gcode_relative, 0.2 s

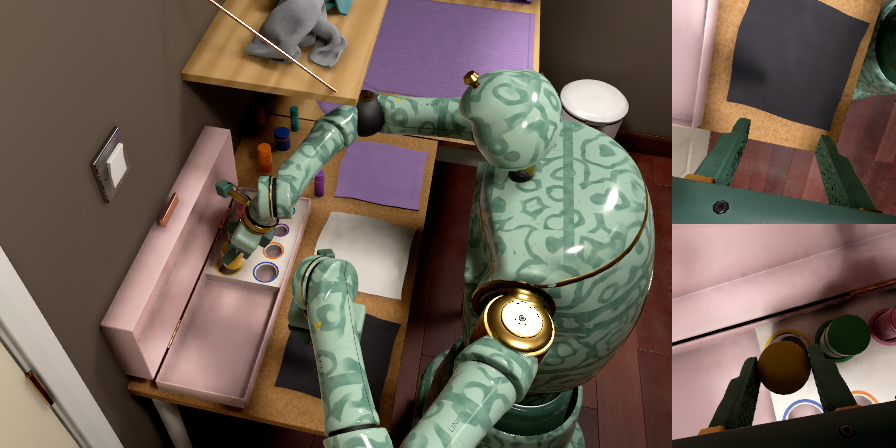R 638 37 87, 49 -1 -87, -4 -100 -1, 43. L 390 251 182, 1 -16 -99, -100 -1 -1, 60. Base. Camera 275 775 1113, 13 -63 -76, -98 -22 2

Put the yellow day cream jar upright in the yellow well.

T1 G91 G1 X8.4 Y0.8 Z-8.5 A0.0 B0.0 C0.0 S37.5
